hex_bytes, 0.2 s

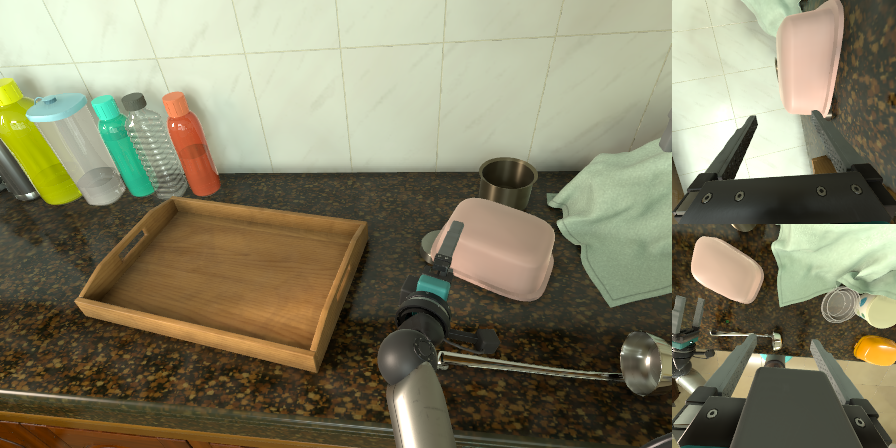R 399 294 430, 0 100 0, 99 0 -14, 80. L 130 499 482, 41 16 90, -13 98 -12, 80. Camera 609, -7 66 75, 99 10 0

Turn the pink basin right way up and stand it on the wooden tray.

80080080080080080000084E93689C8197E3802000
